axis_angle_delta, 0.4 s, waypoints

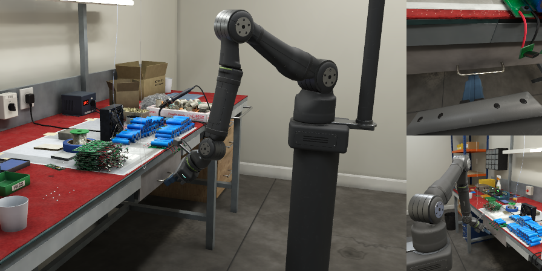R 480 316 5, 75 -14 -65, 5 -96 26, 0. Camera -109 1798 568, 29 -93 -24, -95 -30 2

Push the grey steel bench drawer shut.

position: -3.8 0.1 0.6; rotation: 0.24 -0.82 0.52 0.4; gripper: 4.0
